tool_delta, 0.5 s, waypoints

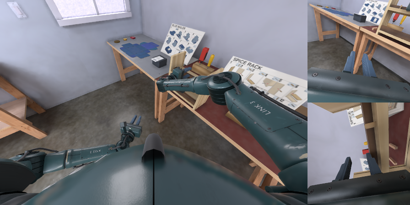R 217 359 566, 81 -1 59, 1 100 1, 40. L -102 551 356, 24 19 95, 97 0 -25, 20. Base. Head 0 49. Camera 1361, 0 75 66, 100 0 0

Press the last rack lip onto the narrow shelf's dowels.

R500508499499500500501 L500500500 B500500500 E500500
